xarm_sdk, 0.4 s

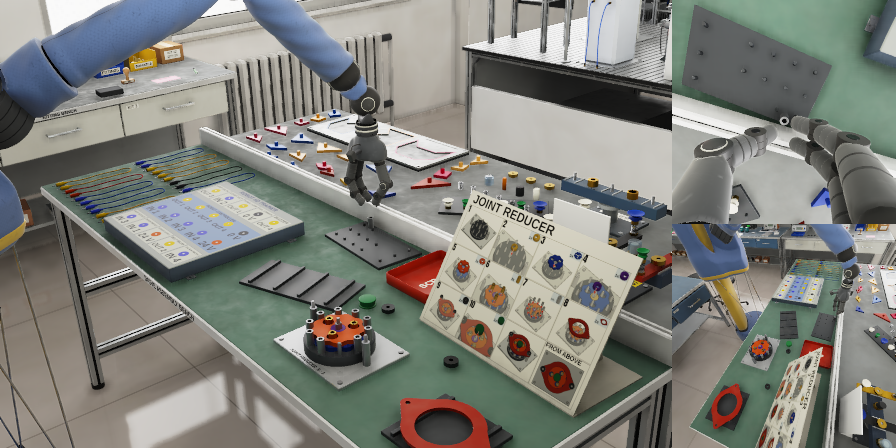R 695 -837 97, 0 -1 -100, 35 94 -1, 16, tips 0 -20 176, 15 18 178, -15 18 178. Base. Camera -1157 -1422 905, 85 32 -41, 32 -94 -6
arm.set_servo_cartesian([695.4, -836.6, 97.2, -179.5, 0.0, 159.7])
arm.set_gripper_position(87)
arm.move_thumb(0.0, -20.0, 176.4)
arm.move_index(15.2, 18.0, 177.8)
arm.move_middle(-15.2, 18.1, 177.9)
base.move(0.0, 0.0, 0.0)

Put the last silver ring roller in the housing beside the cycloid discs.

arm.set_servo_cartesian([693.3, -839.9, 58.9, -179.5, 0.0, 159.7])
arm.set_gripper_position(88)
arm.move_thumb(0.0, -19.2, 176.3)
arm.move_index(15.2, 18.1, 177.8)
arm.move_middle(-15.2, 18.0, 177.9)
base.move(0.1, 0.0, 0.0)
